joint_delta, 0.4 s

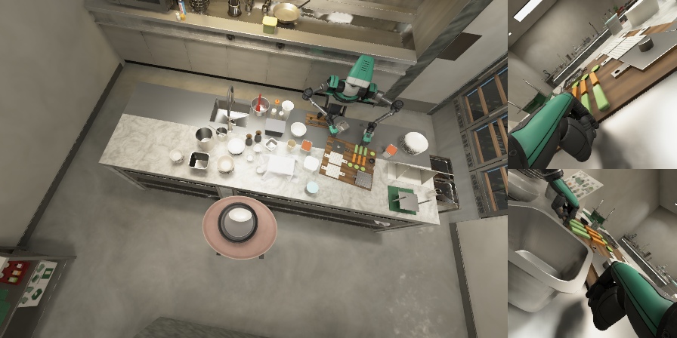R joints 100 55 -92 109 77 -37 17, 570 -83 17, 19 18 -96, 70 66 26, 0, tips 21 44 80, 17 47 124, 6 43 75, -10 40 66, -22 39 60. L joints 121 60 -116 111 50 -44 63, 611 209 16, 26 -2 -96, -95 14 -26, 0, tips 21 -44 80, 17 -48 125, 6 -43 74, -10 -40 66, -22 -39 60. Torso joints 205. Base. Camera 1894 -770 1925, -37 -3 -93, -20 98 5

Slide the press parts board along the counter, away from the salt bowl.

R494500498499493506501500i500501500m501500499r500500501l500500500 L492499499498489504508500t500500500i500502500m500500500r500499500l500500500 B500500500
